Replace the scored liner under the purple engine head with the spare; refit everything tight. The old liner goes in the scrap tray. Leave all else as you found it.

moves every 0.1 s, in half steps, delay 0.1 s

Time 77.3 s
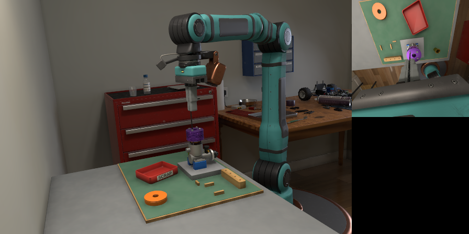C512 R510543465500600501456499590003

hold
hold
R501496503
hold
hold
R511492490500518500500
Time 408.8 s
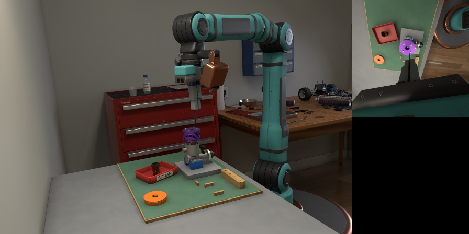C512 R512543466500600499579500562003

R500506503502524501500
hold
hold
hold
hold
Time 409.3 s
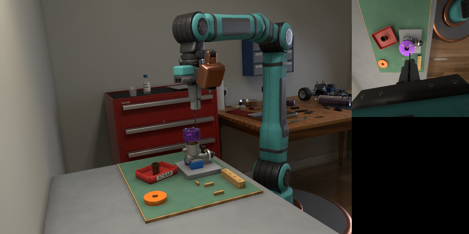C512 R512543466500600499585500553003

R502504504500506500500
R501502506500512500500
R501502506500518500500
R500502504503520499500
R499502502503520499500
R498502499503520499500
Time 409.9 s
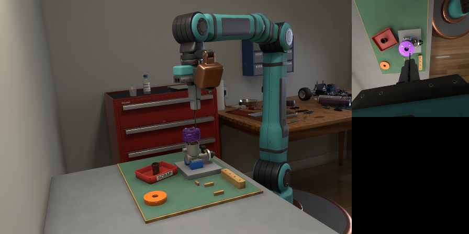C512 R512543466500600500589500545003

R500502500500520500500
R503502499499520502500
R504502500499520502500
R504502500499520502500
R504502501500520500500
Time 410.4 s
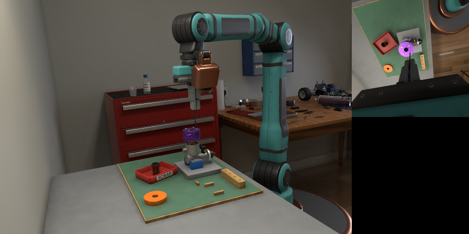C512 R512543466499600500594500533003

R503502503498522499500
R501504503498528499500
R501506502499534498500
R500506502500540498500
R500506502500544498500
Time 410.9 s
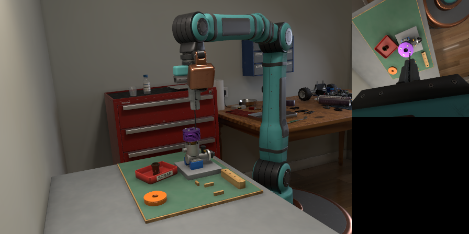C512 R512543466500600500599500515003

R500506502500546500500
R500506502500546500500
R500506502500546500500
R500506502500544500500
R500506502500544500500
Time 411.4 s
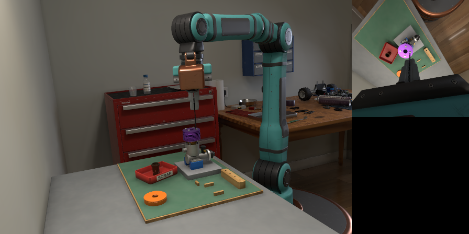C512 R511543466500600500599500486003

R501506504500544500500
R501506504500546498500
R501506504500546498500
R501506504501546497500
R501506504502546499500
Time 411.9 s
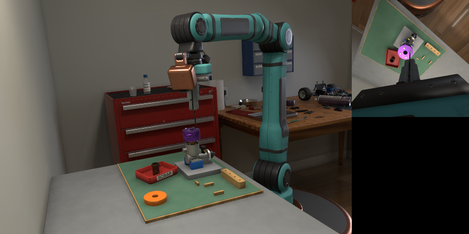C512 R511543466500600499591500459003

R502506504502546499500
R502506504502546499500
R502506503502544499500
R502506503502544499500
R502506503502544499500
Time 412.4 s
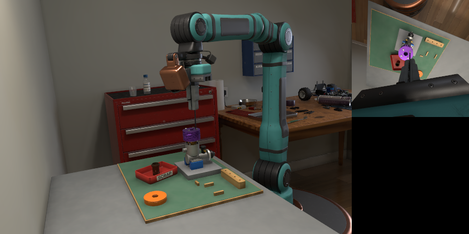C512 R511543466499600500575500434003

R501506504500546500500
R501506504499546499500
R502506504499546499500
R502506504501546498500
R502506504501544498500
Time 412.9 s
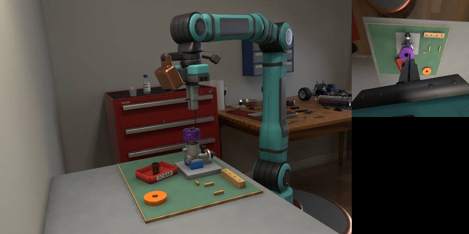C512 R510543467499600499553500415003

R502506504501532498500
hold
hold
hold
hold
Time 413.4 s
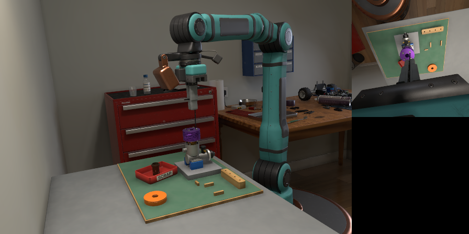C512 R510543467500600500541500409003

hold
R504500502
R504496502500494500500
R504492500500466500500
R506488501500430500500
R505480498500392500500
R505478499500368500500
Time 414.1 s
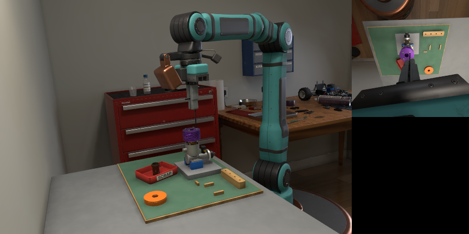C512 R511542466500600500564500423003

R507482498500354500500
R507488499500348500500
R507494501500346500500
R507496502500344500500
R508496503500344500500
